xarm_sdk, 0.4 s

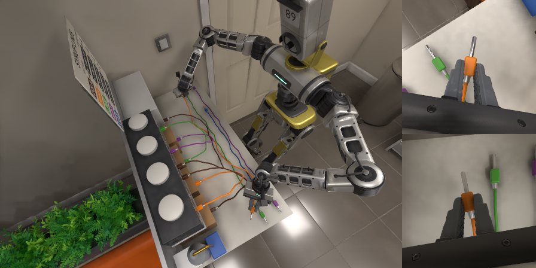R 466 -436 923, 8 -50 -86, -99 -15 0, 15. L 480 357 925, 38 34 -86, 67 -74 1, 15. Base. Camera 660 432 1821, -16 -50 -85, -88 47 -12
right.set_servo_cartesian([465.6, -435.6, 922.8, -179.8, -30.2, -81.5])
right.set_gripper_position(114)
left.set_servo_cartesian([479.7, 356.9, 925.1, 179.6, -30.4, 42.4])
left.set_gripper_position(115)
base.move(0.0, 0.0, 0.0)

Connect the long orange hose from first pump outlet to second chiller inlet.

right.set_servo_cartesian([451.8, -403.3, 944.3, -180.0, -30.0, -64.5])
right.set_gripper_position(0)
left.set_servo_cartesian([424.2, 333.0, 972.0, 179.9, -30.1, 41.7])
left.set_gripper_position(0)
